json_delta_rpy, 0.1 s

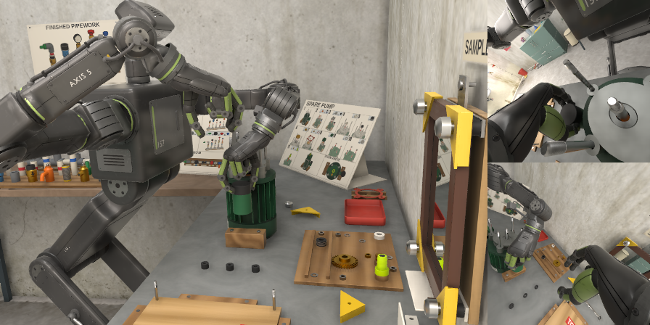R 372 -283 345, 1 25 -97, 81 56 16, 43, tips 15 18 124, 24 75 125, 6 76 126, -10 40 66, -22 40 60. L 342 -96 165, 1 -4 -100, 77 64 -2, 37, tips 16 -19 124, 24 -71 125, 5 -72 123, -10 -43 56, -22 -42 51. Base. Camera 723 -1034 487, -36 90 -25, 93 36 -5

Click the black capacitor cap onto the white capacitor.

{"right": {"position": {"x": 0.5, "y": -0.6, "z": -0.3}}, "left": {"position": {"x": 0.4, "y": -0.3, "z": 6.7}, "grip": 0.23}}
